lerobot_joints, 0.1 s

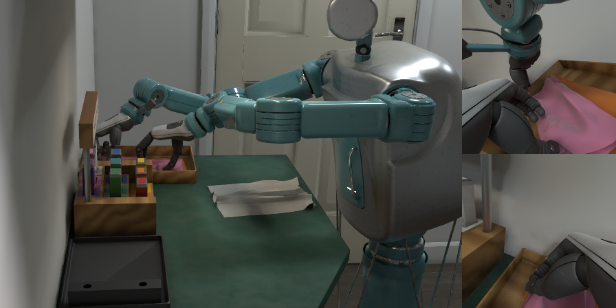R joints 82 9 -39 60 38 -62 44, 775 -58 833, 10 46 -88, 99 -9 6, 0, tips 15 40 125, 16 53 126, 6 45 63. L joints 110 11 -101 93 37 -65 90, 645 -56 832, 27 -13 -95, -94 19 -30, 43, tips 15 -18 124, 21 -76 125, 4 -75 125. Torso joints 133. Base. Camera 802 1559 1416, -20 -93 -32, -98 20 4
{"right_j1.pos": 81.6, "right_j2.pos": 8.8, "right_j3.pos": -39.5, "right_j4.pos": 59.9, "right_j5.pos": 37.6, "right_j6.pos": -62.0, "right_j7.pos": 44.0, "right_grip.pos": 0, "right_thumb_x.pos": 15.4, "right_thumb_y.pos": 39.8, "right_thumb_z.pos": 125.1, "right_index_x.pos": 16.3, "right_index_y.pos": 53.1, "right_index_z.pos": 126.1, "right_middle_x.pos": 6.4, "right_middle_y.pos": 44.8, "right_middle_z.pos": 62.8, "left_j1.pos": 110.4, "left_j2.pos": 10.9, "left_j3.pos": -101.1, "left_j4.pos": 93.2, "left_j5.pos": 36.7, "left_j6.pos": -64.9, "left_j7.pos": 89.8, "left_grip.pos": 44, "left_thumb_x.pos": 15.2, "left_thumb_y.pos": -17.9, "left_thumb_z.pos": 124.4, "left_index_x.pos": 21.0, "left_index_y.pos": -75.5, "left_index_z.pos": 125.4, "left_middle_x.pos": 4.2, "left_middle_y.pos": -75.3, "left_middle_z.pos": 125.0, "t1.pos": 133.0, "forward.pos": 0.0, "left.pos": 0.0, "turn_left.pos": 0.0}

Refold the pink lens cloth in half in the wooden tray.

{"right_j1.pos": 81.6, "right_j2.pos": 8.8, "right_j3.pos": -39.5, "right_j4.pos": 59.8, "right_j5.pos": 37.6, "right_j6.pos": -62.0, "right_j7.pos": 44.0, "right_grip.pos": 0, "right_thumb_x.pos": 15.6, "right_thumb_y.pos": 52.0, "right_thumb_z.pos": 121.1, "right_index_x.pos": 18.2, "right_index_y.pos": 41.4, "right_index_z.pos": 122.1, "right_middle_x.pos": 6.4, "right_middle_y.pos": 44.7, "right_middle_z.pos": 63.1, "left_j1.pos": 110.1, "left_j2.pos": 10.9, "left_j3.pos": -101.2, "left_j4.pos": 93.2, "left_j5.pos": 36.3, "left_j6.pos": -64.4, "left_j7.pos": 89.8, "left_grip.pos": 44, "left_thumb_x.pos": 15.4, "left_thumb_y.pos": -17.5, "left_thumb_z.pos": 124.4, "left_index_x.pos": 21.0, "left_index_y.pos": -75.5, "left_index_z.pos": 125.4, "left_middle_x.pos": 4.1, "left_middle_y.pos": -75.4, "left_middle_z.pos": 124.9, "t1.pos": 133.0, "forward.pos": 0.1, "left.pos": -0.2, "turn_left.pos": 0.0}
